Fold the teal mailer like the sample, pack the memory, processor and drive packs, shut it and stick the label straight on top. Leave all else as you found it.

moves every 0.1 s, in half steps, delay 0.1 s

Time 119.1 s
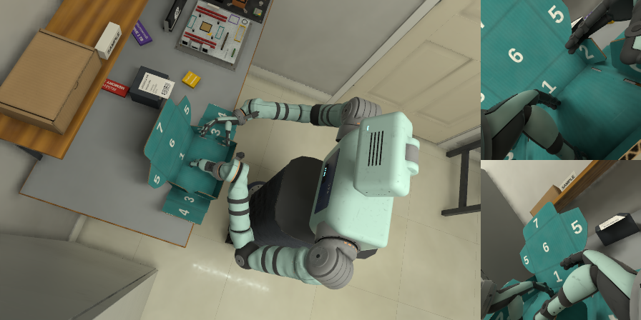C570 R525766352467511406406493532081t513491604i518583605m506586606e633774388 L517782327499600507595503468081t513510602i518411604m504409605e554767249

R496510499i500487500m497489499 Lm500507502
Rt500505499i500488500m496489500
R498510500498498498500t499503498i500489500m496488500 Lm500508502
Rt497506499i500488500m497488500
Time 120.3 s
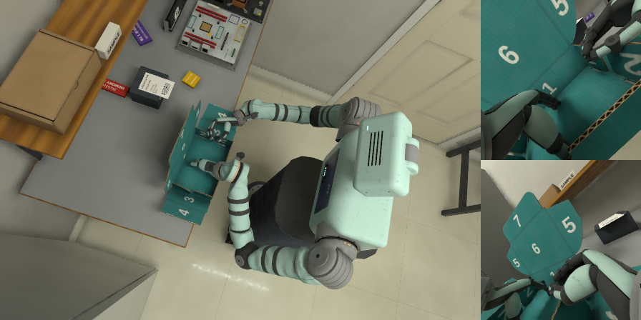C570 R525768352467511406406492532000t515534601i517543602m504547602e633774387 L517782327498600507595504468081t513511602i518411604m503410605e554767249

Rt500500501i499500500m499505503 Lt501495501
R498508500t499496502i500502501m499507503
Rt499494503i500503502m499507503 Lm500508501
Rt499493502i500504501m499507502
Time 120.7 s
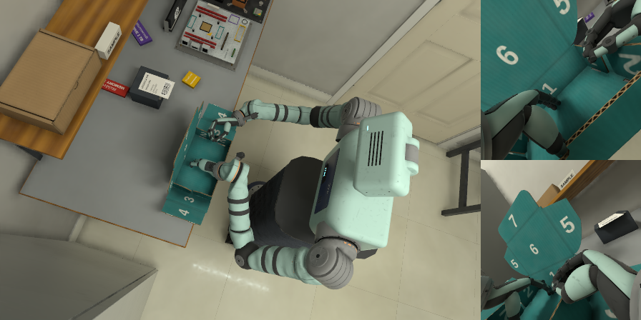C570 R525768352467511406406492532000t515536601i517546603m504545602e633774386 L517782327498600507595504468081t513510603i518411604m503410605e554767249

R496510501498500500500t498492502i500504501
R496512501t497493502i500504501m499507502
Rt497493502
R496512501t496493502i500502501
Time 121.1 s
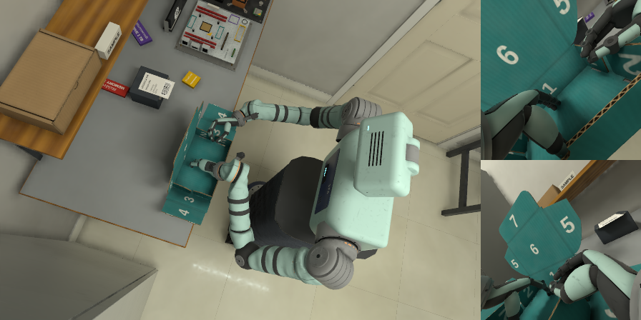C570 R525768352467511406406491532004t517532602i517550604m504546603e633775386 L517782327498600507595504468081t513510603i518411604m503411605e554767249

R496514501t496493501m499507502
Ri500501500
R494514501498500498500 Lm500506501
Ri500501500
